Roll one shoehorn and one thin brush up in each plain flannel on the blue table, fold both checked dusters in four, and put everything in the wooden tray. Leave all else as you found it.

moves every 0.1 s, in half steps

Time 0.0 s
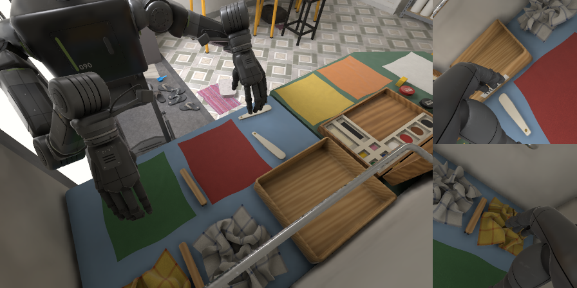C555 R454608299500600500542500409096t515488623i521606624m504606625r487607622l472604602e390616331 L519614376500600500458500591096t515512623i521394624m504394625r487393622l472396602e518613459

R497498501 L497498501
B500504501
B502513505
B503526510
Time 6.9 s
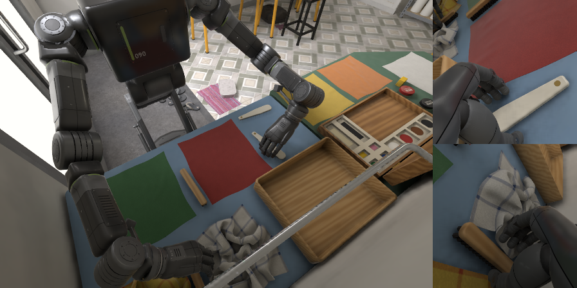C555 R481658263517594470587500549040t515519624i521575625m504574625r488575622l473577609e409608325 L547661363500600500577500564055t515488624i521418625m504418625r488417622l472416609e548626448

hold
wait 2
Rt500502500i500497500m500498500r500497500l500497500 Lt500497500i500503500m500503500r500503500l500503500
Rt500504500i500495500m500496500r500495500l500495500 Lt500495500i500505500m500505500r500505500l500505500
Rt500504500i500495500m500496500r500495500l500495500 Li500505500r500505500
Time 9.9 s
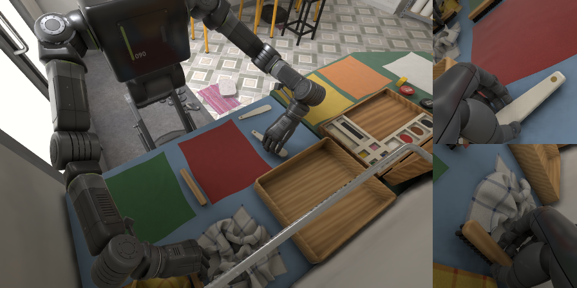C555 R481654263517594470587500548018t515528625i521560626m504561625r488556622l472557609e407607324 L548658363500600500577500564025t516475624i520436625m504435625r488439622l473439609e549625448

R492462510 L496468501500498500500
R492462512 L494468500500496500500
R490464516500502500500 L491470501500496500500
R489466520500504500500 L490470503500494500500
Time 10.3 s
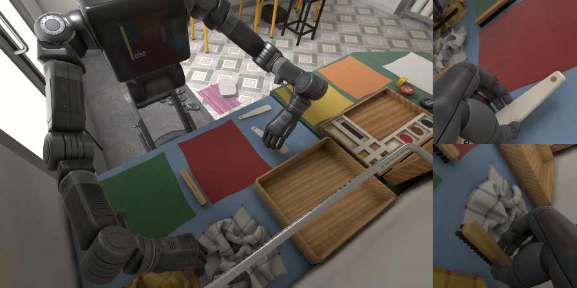C555 R480646266516594470588500548018t515528625i521560626m504561625r488556622l472557609e403608324 L547652363500600500576500565025t516475624i520436625m504435626r488439622l473439609e550624447

R487468519 L490472503500494500500
R490472518500502500500 L490476503500494500500
R491480514 L493482502
R494488511 L495488502500498500500
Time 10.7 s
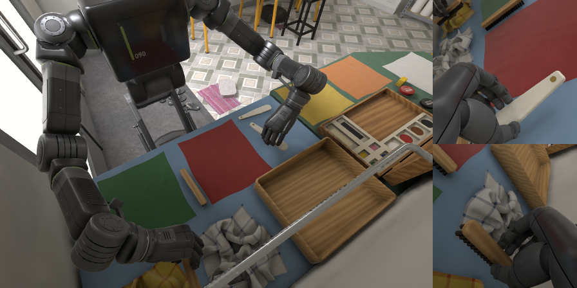C555 R478641269516594469589500546018t515528625i521560626m504561625r488556622l472557609e398609324 L545647363500600500573500568025t516475624i520435625m504435626r488440621l473439609e550623448

hold
L497498501
hold
Lt498485497m501506498r499500500
hold
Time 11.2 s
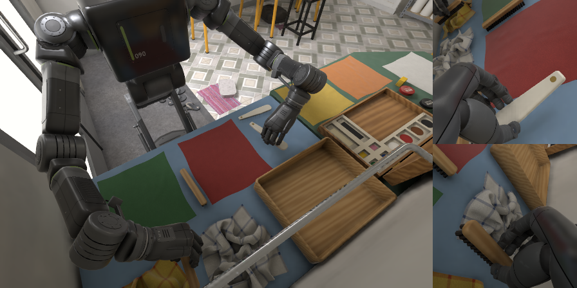C555 R477641269516594469589500546018t515528625i521560626m504561625r488556622l472557609e398610324 L545647363500600500573500568025t515475624i520435625m504435626r488440621l473439609e550623448

hold
B497503500
B488512500
R499496504500502500500 B477523501
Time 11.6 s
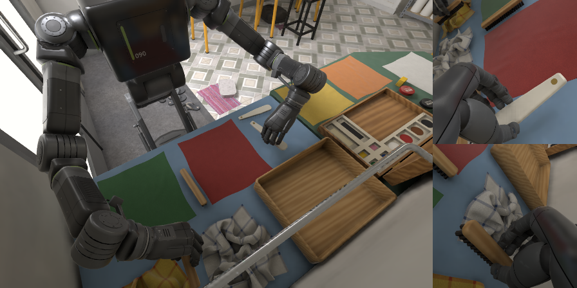C555 R478642271516594470589500546018t515528625i521560626m504561625r488556622l472557609e398610326 L545647364500600501573500568025t514475625i520436625m504435626r487439622l473439609e551623451

Lt501485496i500508498m500506497 B469532501
B467534501
Rt502515496i500489496r500498499 B470530501
B480520501
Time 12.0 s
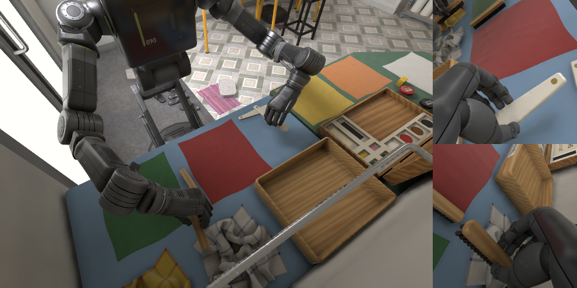C555 R484640292515594469589501546018t515528625i521560626m504561625r488556622l472557609e403610345 L551647386500600500573501569025t514475625i521436625m504435625r487439622l473439609e556623470

B492507500
R494506487
hold
hold
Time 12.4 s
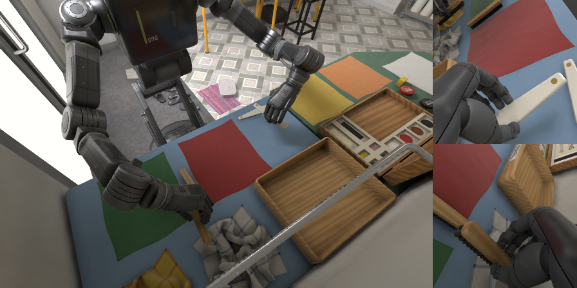C555 R483641293516594470589500546018t515528625i522560626m504561625r488554621l472557609e404610348 L550647386500600501573500569025t515475625i521436625m504435625r487439622l473439609e556623472

hold
hold
hold
hold
